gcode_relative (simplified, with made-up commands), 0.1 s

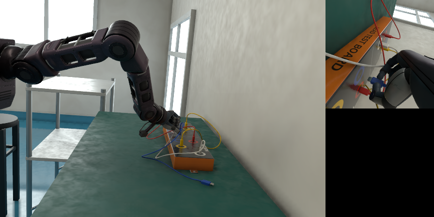R 274 -635 80, 16 -85 -51, 98 18 2, 3, tips 15 27 91, 16 47 93, 6 38 52, -9 37 47, -18 36 42. Base. Camera -795 -643 376, 98 8 -20, 10 -99 9

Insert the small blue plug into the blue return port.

G91 G1 X-0.6 Y0.3 Z-3.1 A0.3 B-0.6 C0.4 S0.3
